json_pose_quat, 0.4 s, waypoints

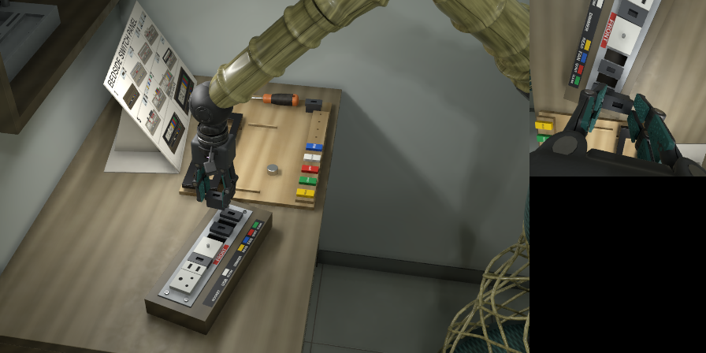R 759 -384 899, 1 0 -100, 77 -63 0, 46. Base. Camera 1052 649 1868, -28 -70 -65, -93 36 0
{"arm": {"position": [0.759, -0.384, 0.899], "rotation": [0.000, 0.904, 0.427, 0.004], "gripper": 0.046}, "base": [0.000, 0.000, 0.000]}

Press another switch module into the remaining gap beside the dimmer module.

{"arm": {"position": [0.783, -0.323, 0.899], "rotation": [-0.003, 0.922, 0.387, 0.005], "gripper": 0.036}}
